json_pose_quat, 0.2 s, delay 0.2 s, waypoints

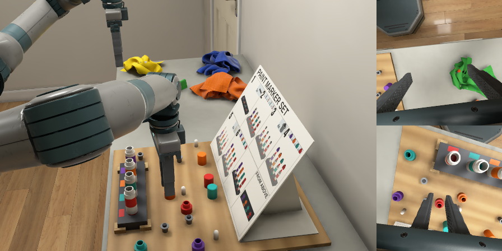R 549 -170 110, -1 0 -100, -8 100 0, 28. L 456 396 243, 0 0 -100, 0 100 0, 128. Camera 496 -974 746, 12 86 -50, 99 -16 -4
{"right": {"position": [0.549, -0.170, 0.110], "rotation": [0.004, 0.041, -0.999, -0.002], "gripper": 0.028}, "left": {"position": [0.456, 0.396, 0.243], "rotation": [0.001, 0.000, -1.000, 0.000], "gripper": 0.128}}

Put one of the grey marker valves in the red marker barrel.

{"right": {"position": [0.592, -0.203, 0.068], "rotation": [-0.001, -0.011, -1.000, 0.000]}, "left": {"position": [0.456, 0.396, 0.244], "rotation": [0.001, 0.000, -1.000, -0.001]}}
